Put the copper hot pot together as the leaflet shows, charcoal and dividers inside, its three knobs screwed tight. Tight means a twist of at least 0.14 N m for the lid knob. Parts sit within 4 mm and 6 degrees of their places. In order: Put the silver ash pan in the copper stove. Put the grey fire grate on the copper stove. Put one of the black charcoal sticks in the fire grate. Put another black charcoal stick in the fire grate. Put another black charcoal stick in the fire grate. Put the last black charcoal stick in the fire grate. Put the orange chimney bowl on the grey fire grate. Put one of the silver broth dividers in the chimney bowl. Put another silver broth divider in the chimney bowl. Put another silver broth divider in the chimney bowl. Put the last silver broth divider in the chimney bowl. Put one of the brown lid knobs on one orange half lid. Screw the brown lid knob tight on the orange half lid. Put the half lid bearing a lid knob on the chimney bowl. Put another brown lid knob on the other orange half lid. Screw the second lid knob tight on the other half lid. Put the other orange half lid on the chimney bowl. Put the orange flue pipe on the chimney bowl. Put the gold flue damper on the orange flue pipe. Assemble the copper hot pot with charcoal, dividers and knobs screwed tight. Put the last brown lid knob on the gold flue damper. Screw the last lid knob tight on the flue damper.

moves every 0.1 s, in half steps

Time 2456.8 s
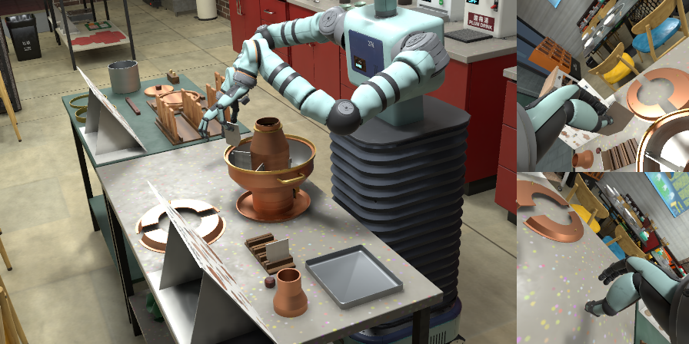C526 R449698732500600500407500462043t513511605i517567606m504568605e499638809 L469654640504600501582496557000t514465604i517455605m503457605e542643614

hold
hold
B499500500
B493502500
B481506500
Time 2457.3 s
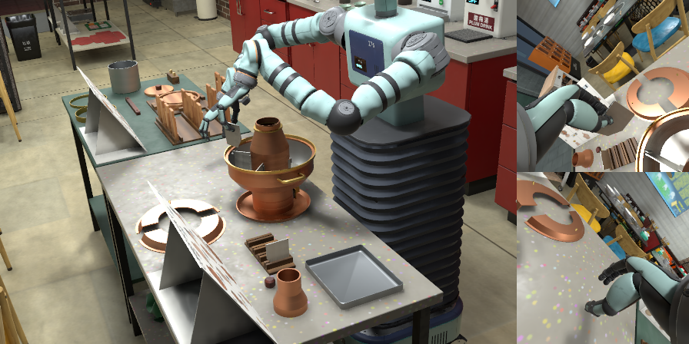C526 R450699732501600500407501462043t513511605i517567606m504568605e500638809 L470655640504600501582496557000t514465604i517455605m503457605e543643614

B468510499
B458513499
B450515499
Lt501472484i499520489 B445516498
B443517498
